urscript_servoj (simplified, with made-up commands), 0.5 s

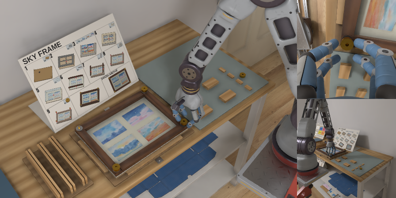R joints -17 25 135 0 20 16, 653 112 862, 0 0 -100, 100 1 0, 28, tips 19 -22 147, 18 22 146, -18 21 146, -18 -21 147. Torso joints 403. Base. Camera 155 914 1919, 45 -53 -72, -76 -65 0
servoj([-0.2968, 0.4338, 2.3477, -0.0060, 0.3567, 0.2879])
rq_move(197)
set_thumb([0.019, -0.022, 0.147])
set_index([0.018, 0.022, 0.146])
set_middle([-0.018, 0.021, 0.146])
set_ring([-0.018, -0.021, 0.147])
set_torso([0.403])
set_base([0.000, 0.000, 0.0000])

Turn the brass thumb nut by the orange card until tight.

servoj([-0.3043, 0.4576, 2.2944, 0.0061, 0.3861, -0.8672])
rq_move(198)
set_index([0.018, 0.023, 0.146])
set_middle([-0.018, 0.022, 0.146])
set_ring([-0.018, -0.021, 0.146])
set_base([0.000, 0.000, 0.0001])
